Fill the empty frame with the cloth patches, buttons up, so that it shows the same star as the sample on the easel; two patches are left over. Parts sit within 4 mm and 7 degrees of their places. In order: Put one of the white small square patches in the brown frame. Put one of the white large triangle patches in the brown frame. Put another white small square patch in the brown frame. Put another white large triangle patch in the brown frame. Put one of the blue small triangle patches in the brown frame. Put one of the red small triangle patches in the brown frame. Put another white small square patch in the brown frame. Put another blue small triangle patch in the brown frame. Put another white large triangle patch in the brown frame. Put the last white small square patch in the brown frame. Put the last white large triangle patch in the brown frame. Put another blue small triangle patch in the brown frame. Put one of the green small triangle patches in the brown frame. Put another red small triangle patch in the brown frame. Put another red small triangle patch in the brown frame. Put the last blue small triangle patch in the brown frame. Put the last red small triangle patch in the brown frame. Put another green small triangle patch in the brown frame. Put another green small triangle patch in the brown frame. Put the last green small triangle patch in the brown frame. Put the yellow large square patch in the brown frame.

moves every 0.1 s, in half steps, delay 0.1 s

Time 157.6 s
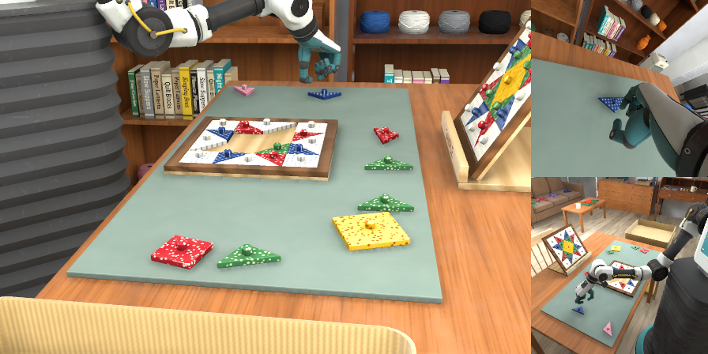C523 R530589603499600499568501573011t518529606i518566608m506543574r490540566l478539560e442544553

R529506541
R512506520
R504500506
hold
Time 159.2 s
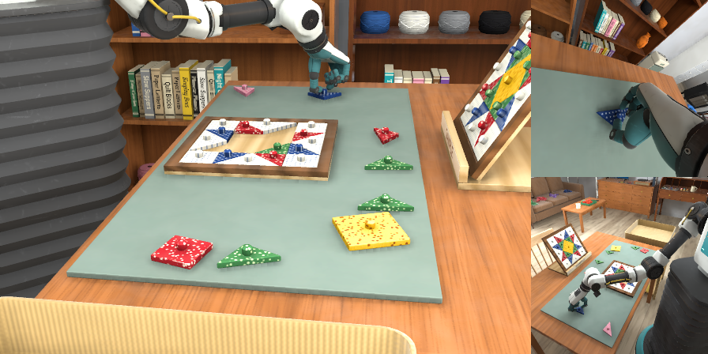C523 R534598608500600500570500572011t518529606i518566608m506543574r490540566l478539560e447540557

R497500501
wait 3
Ri500499500
Rt500505500i501495500
hold
Ri500495500
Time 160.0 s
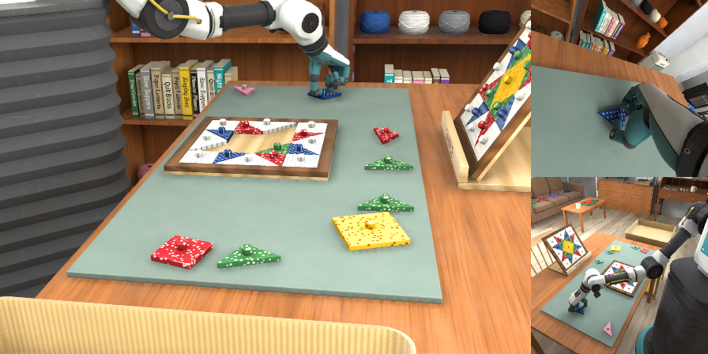C523 R534599608500600500570500572008t518531606i518563608m506543574r490540566l478539560e447540557

Ri500495500
Rt500496500i500495500
Rt500497500i500499500
Rt500501499i500499499r500500499l500500499
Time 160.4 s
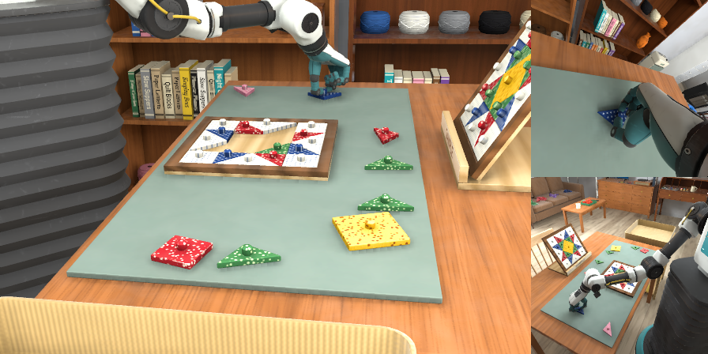C523 R534599608500600500570500572005t518531607i518558608m506543574r490540566l478539560e447540557

Rt500504498i500498498m500500497r500500497l501500497
R497492501
R497484501t500503499i501496499m500500497r500500497
R497474501m500500497r500500497l500500498
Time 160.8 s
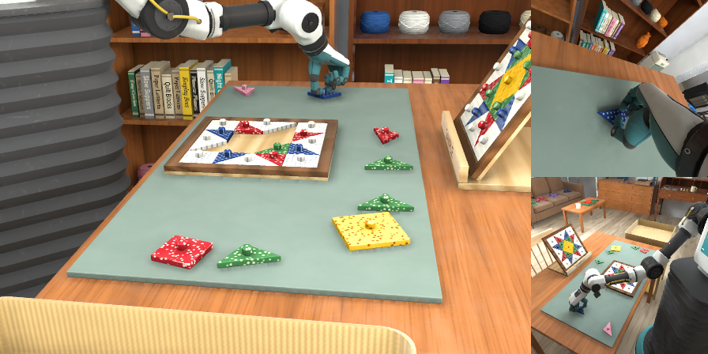C523 R534598608500600500570500572003t518533605i518558607m506544571r490540563l479539557e447540557

R497466501m500500497l500500498
R494460490500498500500t500503499i500496498m500500497r500500497l500500498
R488458471500492500500m500500497r500501497l501501498
R478468446500484500500
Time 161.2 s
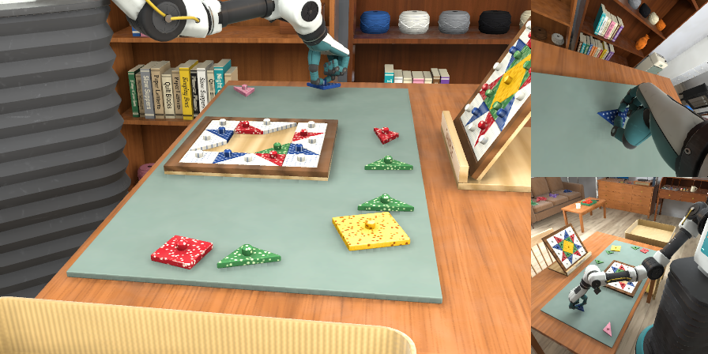C523 R533591606500600500568500573003t518533606i518558608m506544567r490540560l479540554e445542555

R470482422500476500500m500500497l500501498
R461494400500468500500
R455498385500464500500m500501499r500501499l500501499
R452498377499462502500
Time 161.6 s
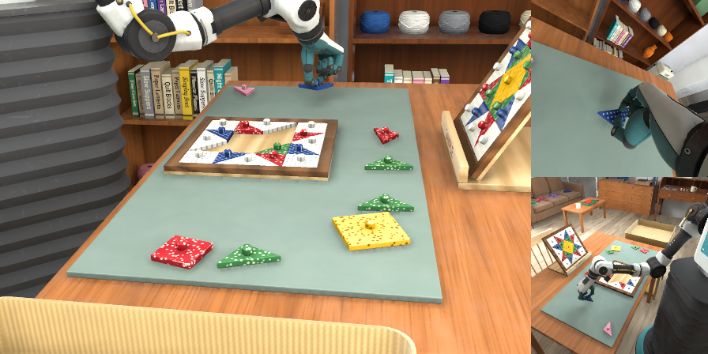C523 R526589587501600500552499585003t518534606i518558608m506544565r490541559l479541553e441550537

R451498375499460502500
R451496375499460502500t500502499r500501499
R449498374499460502500
R451498379501462503500
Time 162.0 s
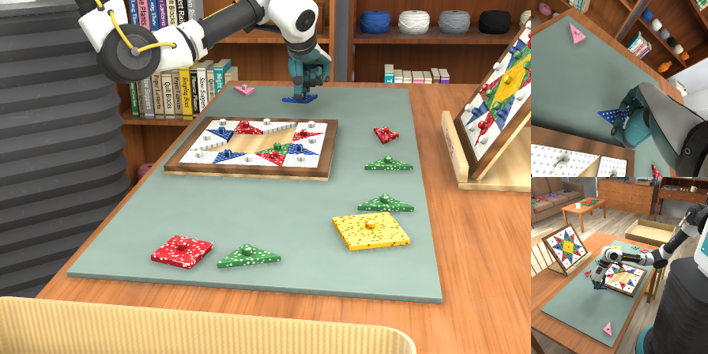C523 R516589561501600499526500597003t518533606i518558608m506545565r490542558l479542552e439551507

R456498391501466503500
R464498410502472501500
R473500433500478500500
R483502458499486502500
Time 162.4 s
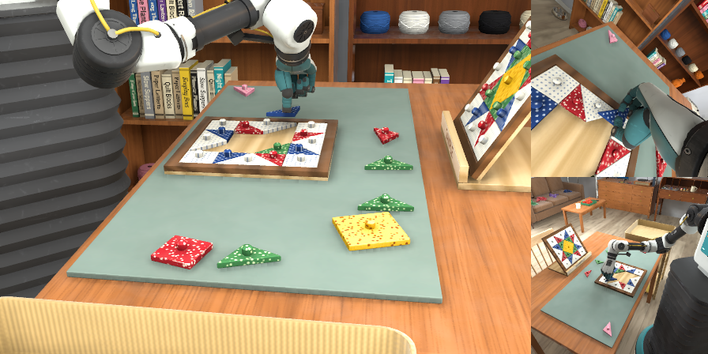C523 R509589543501600500507500600003t518533606i518558608m506545565r490542557l479542552e439544486

R493500483
hold
hold
R500516500500502500500
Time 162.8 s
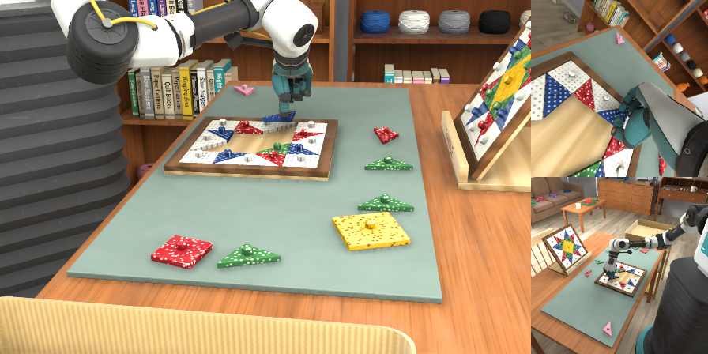C523 R508590539500600500503500600003t518533606i518558608m506545565r490542557l479542552e439541480

R500532500
R497534501500502500500
R499522502
R498512504
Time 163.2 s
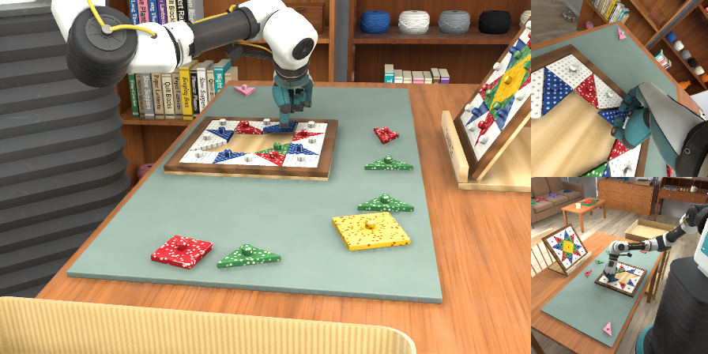C523 R508596539500600500504500600003t518533606i518558608m506545565r490542557l479542552e437543483

R500504504
R503500508
R504498509
R505498512
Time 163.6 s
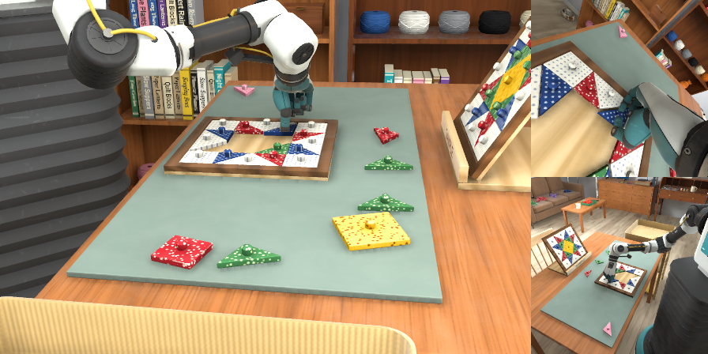C523 R508597540500600500504500600003t518533606i518558608m506545565r490542557l479542552e437544484

R504498509
hold
R499498502
hold
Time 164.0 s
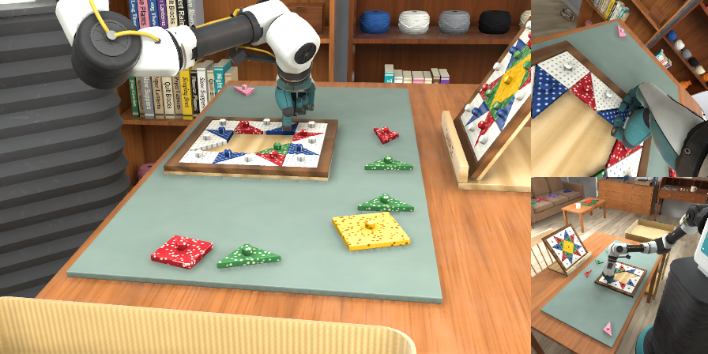C523 R509598541500600500504500600003t518533606i518558608m506545565r490542557l479542552e438545487

hold
Rt500501500i500498499
Rt500501500i500499500
Rt500498500i500502500
Rt500496500i499504500
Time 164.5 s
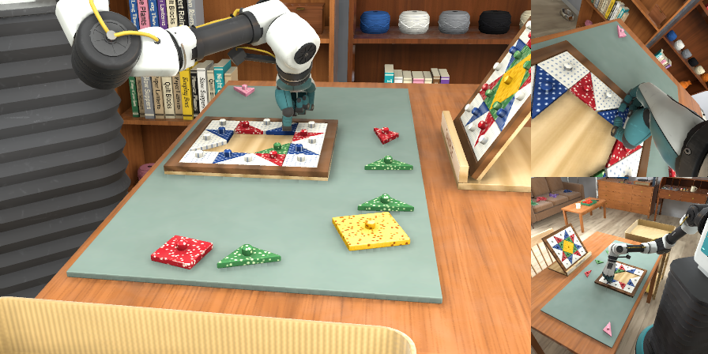C523 R509598541500600500504500600003t518533607i518558608m506545565r490542557l479542552e438545487

Rt500494501i499507500m500499502r500500502l500499502
Rt500495500i499507500m500499505
Rt500499500i499506500m500499507r500498506l501498503
Rm500500506r500499505l500498503
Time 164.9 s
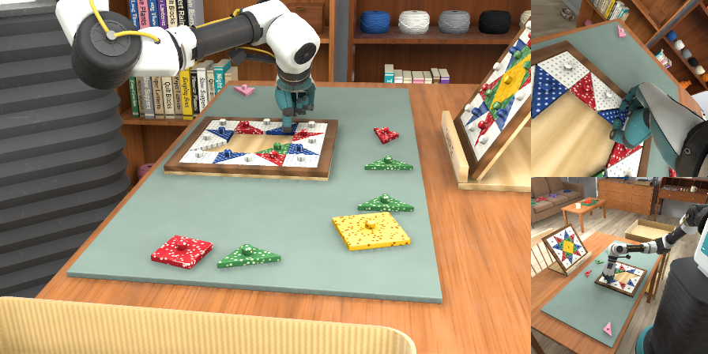C523 R509598541500600500504500600012t518527607i517565608m506543568r490542559l478541554e438545487

R499492502m500500504r500499505l500498503
R499480502l500499502
R507464499500504500500i500498500m500500502r500500502l501500502
R521454497500514500500
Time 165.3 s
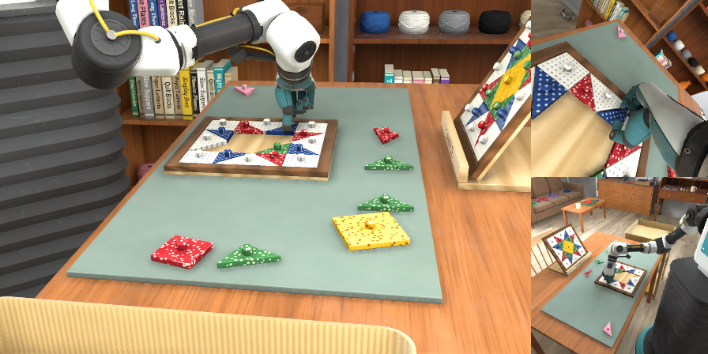C523 R509595541500600500504500600012t518528607i517568608m506543573r490540565l479538557e439544485

R544460493500526500500
R565478490500536500500l500500501
R584492489500544500500
R597496486500554500500
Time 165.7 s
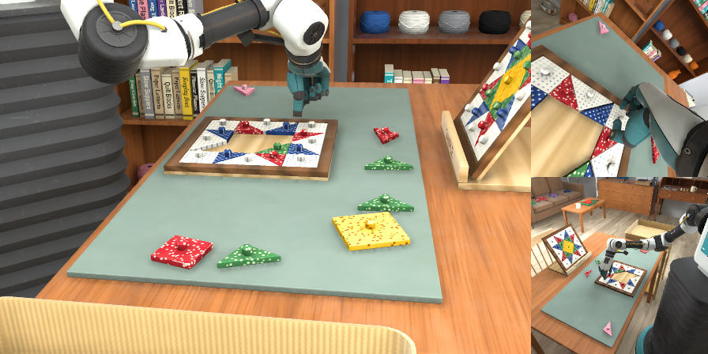C523 R520589540500600500524500597011t518528607i517566608m506543574r490540566l479539559e444542487

R605496483499558497500
R605496483499558497500
R602496484499556497500
R592496486498552499500
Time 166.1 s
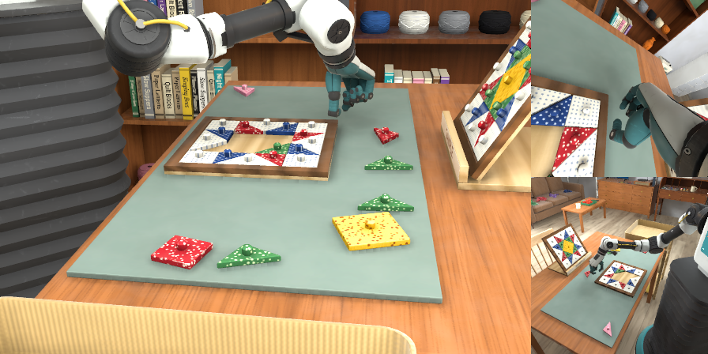C523 R539589536500600500556500583011t518528607i517566608m506543574r490540566l479539559e450542495

R575500489498544499500
R555506492499532497500
R533506496499520497500
R513502497
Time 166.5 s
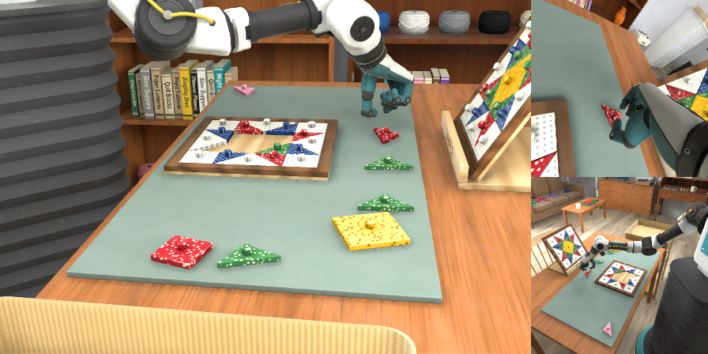C523 R556591534500600501580500560011t518528607i517566608m506543574r490540566l479539559e459538508

hold
hold
hold
hold
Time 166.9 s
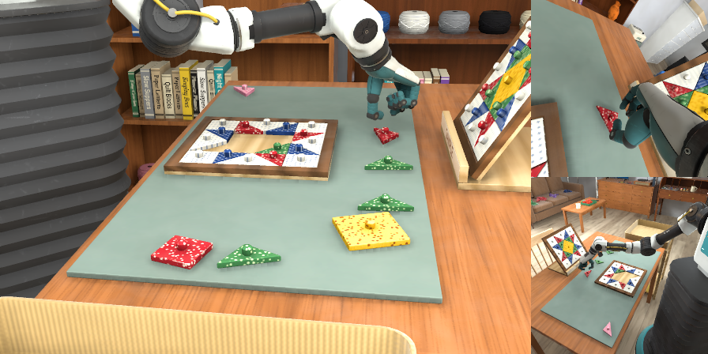C523 R557591533500600500581500559011t518528607i517566608m506543574r490540566l479539559e460538508

R497520501
R497540501
R497540501500502500500
R497522501
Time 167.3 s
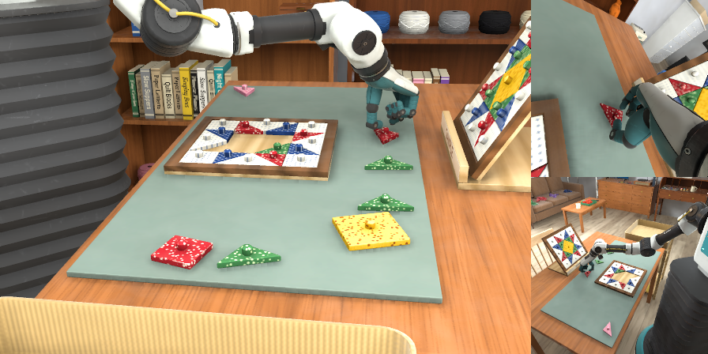C523 R557597534500600500581500559011t518528607i517566608m506543574r490540566l479539559e460538510

R497508501
hold
hold
hold
hold
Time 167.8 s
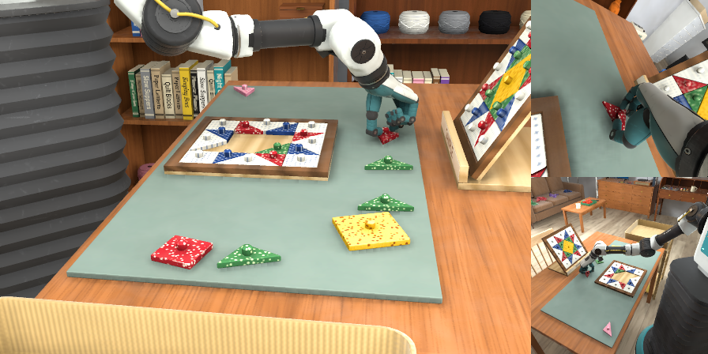C523 R557599534500600500582500558011t518528607i517566608m506543574r490540566l479539559e460539511

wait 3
Rt500505500i501495501
Ri501495500
Ri501495500
Rt500497500i500495500
Ri500495500
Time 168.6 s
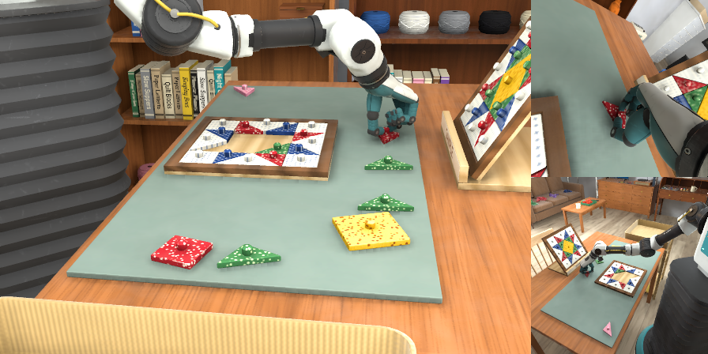C523 R557599534500600500582500558005t518532607i518560608m506543574r490540566l479539559e460539511

Rt500497500i499500500
Rt500502499i500499499m500500499l500501500
Rt500505498i500498498m500500497r500500497l500501498
R497490501t500505498l501500497
R497482501i500497499m500500497l501500497
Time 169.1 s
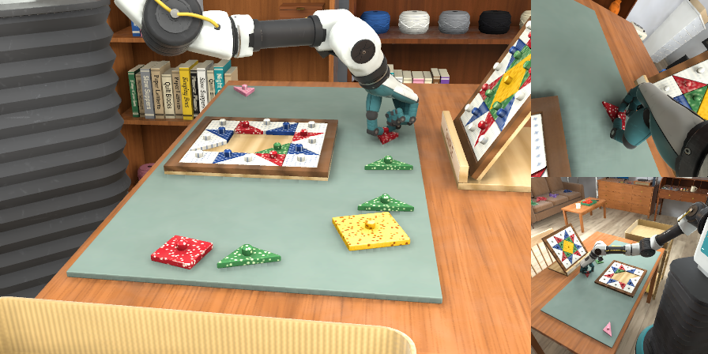C523 R557599534500600500582500558004t518532606i518558607m506543573r490541564l479539558e460539511

R497474501t500503499i500496499m500500497r500500497l501500498
R496466500m500500497l500500498
R487458498500504500500i501495498m500500497r500500497l500500498
R470458494500510500500m500500497r499500497l500500498
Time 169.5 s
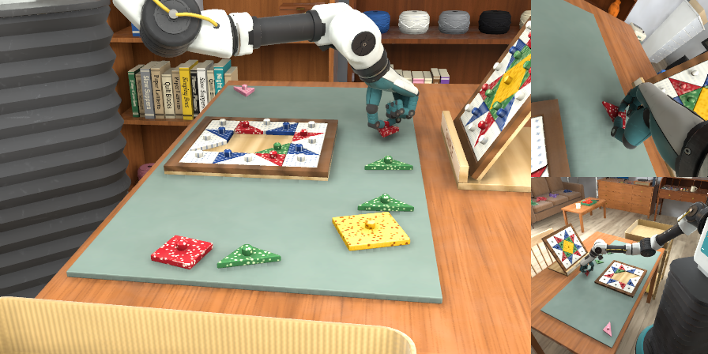C523 R557594534500600500582500558003t518533606i518558608m506543569r491540561l479539555e458539508

R443468489500518500500
R419482484500526500500i501496498m500500497r500501498l500501499
R398494480500534500500
R384498477500540500500
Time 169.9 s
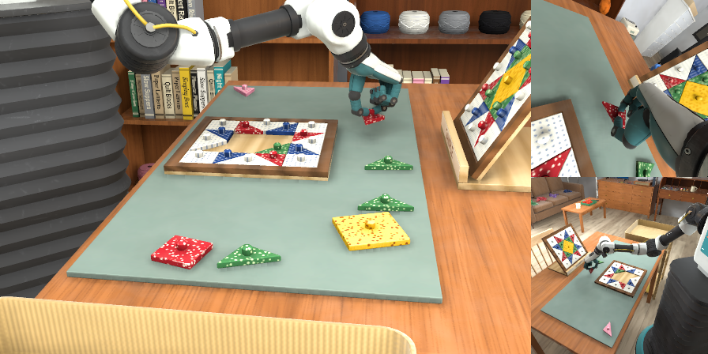C523 R545589531501600500589499545002t518533606i519558608m507544566r490541558l479540553e443546495

R376498476500544500500m500501499r499501499l500501499
R374498475501544503500
R376500476501544503500
R376500476499544502500
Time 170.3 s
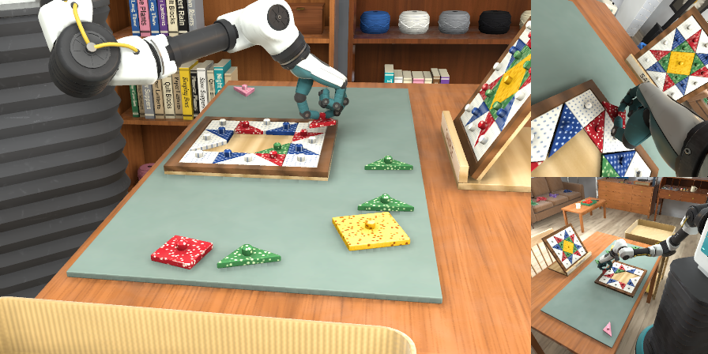C523 R519589525501600500599499516003t518533606i519558608m506544564r490542557l478541552e421549483

R374500475499544502500
R374500475499544502500
R380500476499542502500
R390500478499540502500
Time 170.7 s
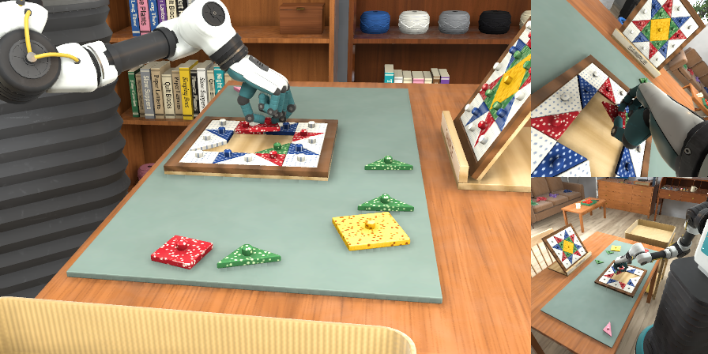C523 R494589520501600500599499485003t518533606i519558608m506544564r490542557l478541552e398549481

R411502482499532502500
R432506488499524502500
R459506493499514502500
R483502498
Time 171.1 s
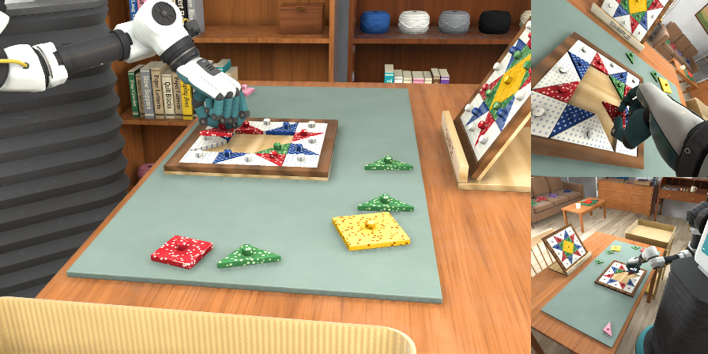C523 R476589516501600500593500464003t518533606i519558608m506544564r490542557l478541552e383549486

hold
hold
hold
hold
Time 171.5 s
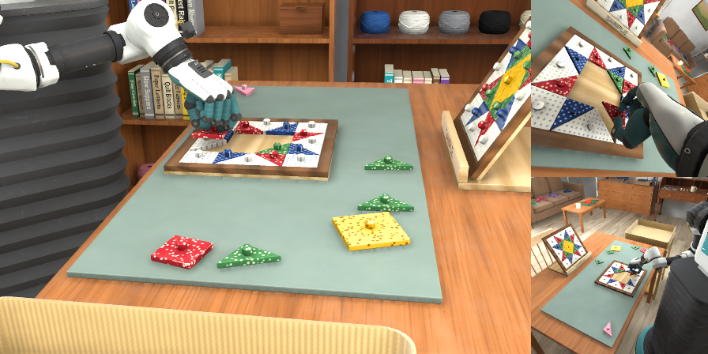C523 R476590516500600500593500463003t518533606i519558608m506544564r490542557l478541552e382548486

R500500504
R502502505
hold
hold
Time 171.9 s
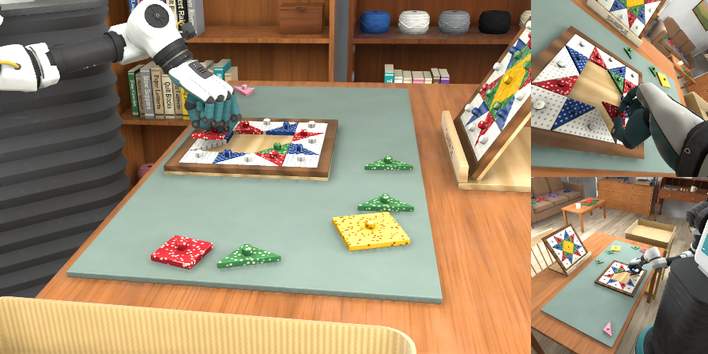C523 R476590516500600500593500463003t518533606i519558608m506544564r490542557l478541552e382549486

R501498503500502500500
hold
R500506504
R500522504
R503532504500502500500
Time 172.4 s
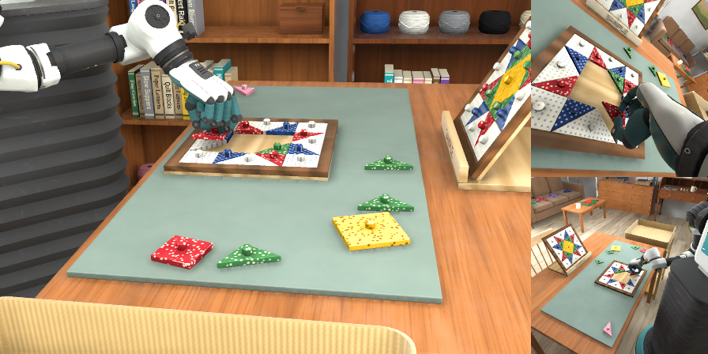C523 R476592516500600500593500463003t518533606i519558608m506544564r490542557l478541552e382549488

R502528501
R501516503
R499508502
R496502503
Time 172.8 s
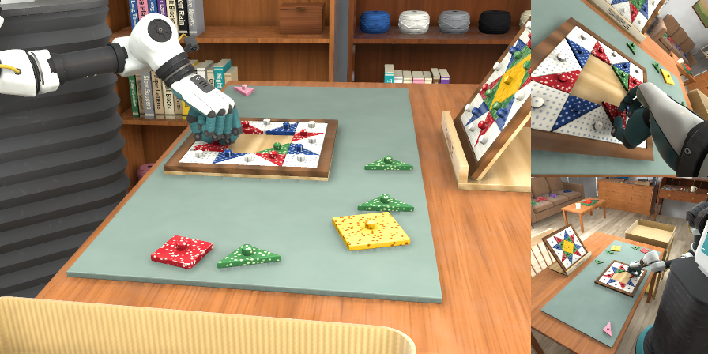C523 R476597516500600500592500462003t518533606i519558608m506544564r490542557l478541552e381550489

R491500500
R491500500
R493500501
R495500502
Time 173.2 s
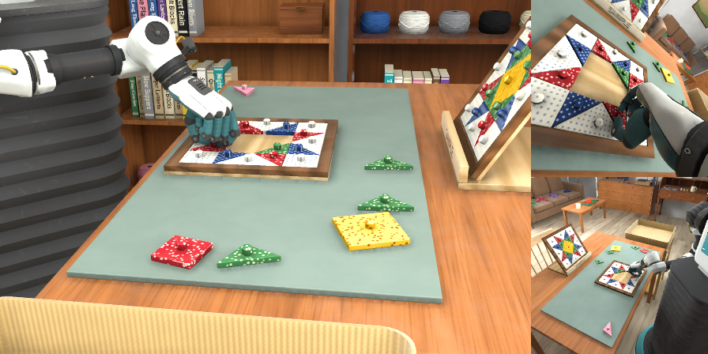C523 R474597516500600500592500462003t518533606i519558608m506544564r490542557l478541552e379549489

hold
hold
Rt501502499i501495497r500501500
hold
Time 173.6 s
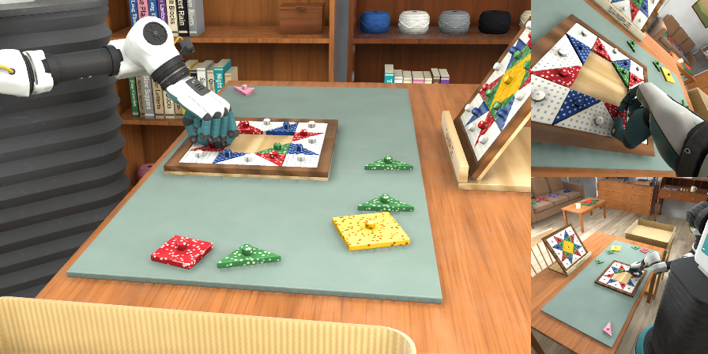C523 R474598516500600500592500462003t518533606i519558608m506544564r490542557l478541552e379549489

Rt500501500i500497499
Rt499500500i500500501r500499500
Rt500498500i500502500
Rt500496500i500505500
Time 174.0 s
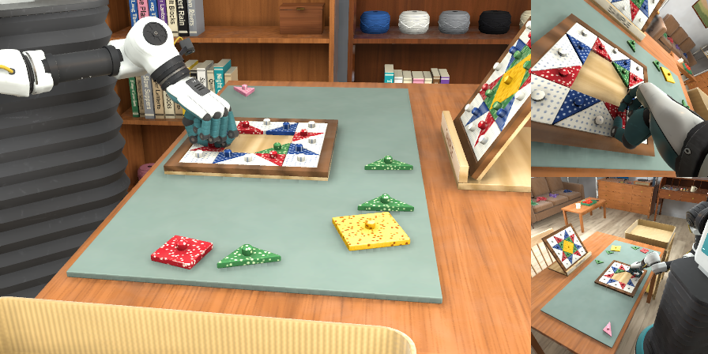C523 R474598516500600500592500462004t518533607i519558608m506544564r490542558l478541552e379549489

Rt500494499i499507499m500499503r500500502l500500502
Rt499496500i498507500m500499506r500500502
Rt500499500m500499507r500499506l501498505
Rt500501500i500501500m500500506
